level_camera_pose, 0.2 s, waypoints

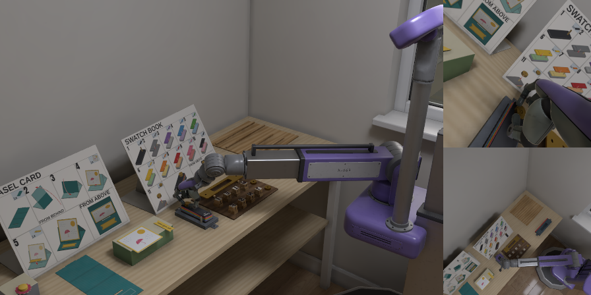R -128 1102 1729, -1 100 0, -82 -1 58, 0, tips 17 32 105, 21 62 102, 7 32 70, -7 28 65, -17 31 57. Base. Camera 1135, 0 45 90, 100 0 0
R468775682499600500418499558000t500500500i500500500m500500500r500500500l500500500 B500500500

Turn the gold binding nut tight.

R468776683499600500419499558008t499493500i498507501m500500502r500500501l500500501 B500499500
